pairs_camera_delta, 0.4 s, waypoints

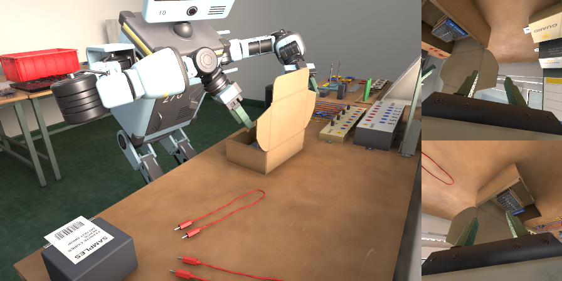R 96 -56 835, 59 72 38, -28 -26 92, 62. L 331 -163 996, 12 84 -52, 99 -9 8, 58. Base. Camera 445, -5 -91 -40

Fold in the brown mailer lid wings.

R: position x=-8 y=+5 z=-41 rotation rx=+5.4 ry=+14.4 rz=-6.6 grip=-3 | L: position x=+0 y=+0 z=+0 | base forward=+0 left=+0 turn_left=+0.0
